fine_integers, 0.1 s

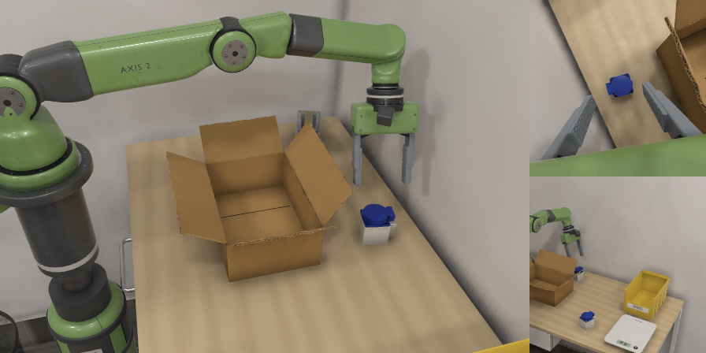R 473 349 125, 21 -32 -93, -83 -56 0, 79. Camera 659 -381 682, -41 68 -61, 86 51 0
47325,34889,12481,25704,-13726,5059,7923

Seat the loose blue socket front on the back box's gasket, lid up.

47211,34963,13025,25707,-13718,5075,7923
